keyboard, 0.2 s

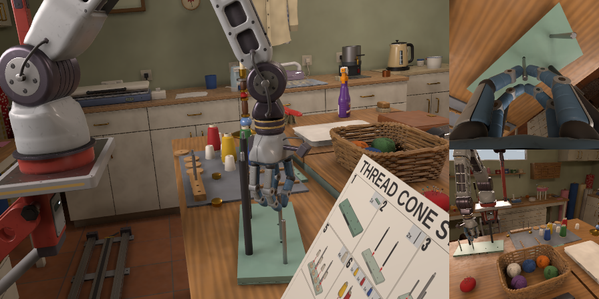R 75 349 813, 0 100 0, -66 0 -76, 3, tips 18 -8 146, 18 11 146, -18 6 146, -18 -6 146. Base. Camera 458, -2 27 96, 100 8 0

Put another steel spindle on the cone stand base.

> f4 x3
